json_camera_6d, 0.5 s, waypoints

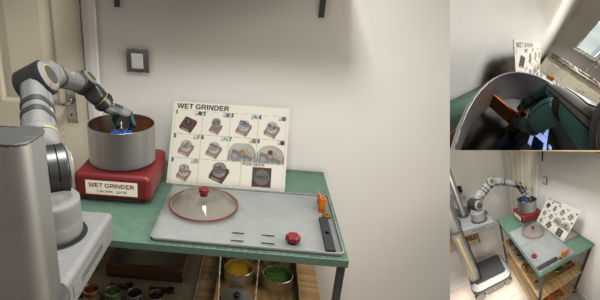R -342 -69 1533, -1 79 61, 100 2 0, 13, tips 13 26 104, 20 52 105, 5 51 106. Base. Camera 1506, 4 -93 -37
{"arm": {"position": [-0.342, -0.069, 1.533], "rotation": [0.010, -0.613, 0.790, 1.000, 0.018, 0.001], "gripper": 0.013, "thumb": [0.013, 0.026, 0.104], "index": [0.020, 0.052, 0.105], "middle": [0.005, 0.051, 0.106]}, "base": [0.000, 0.000, 0.000]}

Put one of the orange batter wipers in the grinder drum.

{"arm": {"position": [-0.343, -0.058, 1.537], "rotation": [0.012, -0.614, 0.789, 1.000, 0.018, 0.000], "gripper": 0.000, "thumb": [0.013, 0.039, 0.100], "index": [0.019, 0.044, 0.103], "middle": [0.005, 0.044, 0.103]}, "base": [0.000, 0.000, 0.000]}
